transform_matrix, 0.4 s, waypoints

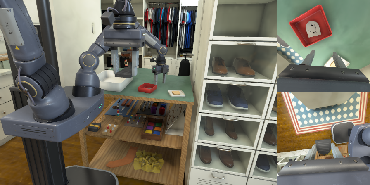R 402 -218 1122, 0 0 -100, -100 9 0, 49. L 458 460 892, 0 0 -100, 70 72 0, 62. Base. Camera 549 -725 1243, -19 92 -34, 98 20 1
right matrix: -0.088 -0.996 0.004 0.402 -0.996 0.088 0.000 -0.218 0.000 -0.004 -1.000 1.122; gripper: 0.049
left matrix: -0.716 0.698 0.004 0.458 0.698 0.716 0.002 0.460 -0.002 0.004 -1.000 0.892; gripper: 0.062
base: 0.000 0.000 0.000

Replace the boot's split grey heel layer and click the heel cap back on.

right matrix: -0.088 -0.996 0.003 0.402 -0.996 0.088 0.001 -0.218 -0.001 -0.003 -1.000 1.122; gripper: 0.039
left matrix: -0.341 0.940 0.005 0.570 0.940 0.341 0.001 0.439 -0.001 0.005 -1.000 0.871
